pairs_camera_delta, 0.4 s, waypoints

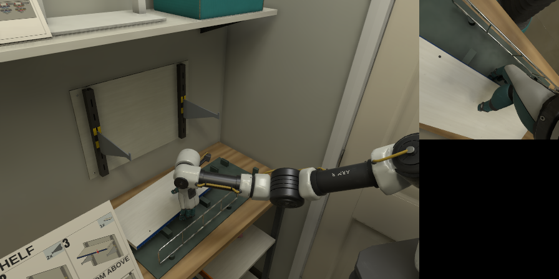R -109 229 1084, -54 37 76, 53 85 -4, 76, tips 15 6 127, 21 92 127, 4 101 126, -12 104 122, -28 98 105. Base. Camera 830, 4 -85 -53

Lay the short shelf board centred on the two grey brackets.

position x=+4 y=+5 z=+0 rotation rx=+1.0 ry=-0.6 rz=+1.0 grip=-10 thumb thumb_x=+0 thumb_y=+5 thumb_z=+1 index index_x=+0 index_y=-5 index_z=+0 middle middle_x=+0 middle_y=-4 middle_z=+0 ring ring_x=+0 ring_y=+0 ring_z=+0 little little_x=+0 little_y=-4 little_z=+2 | base forward=-1 left=+0 turn_left=+0.0
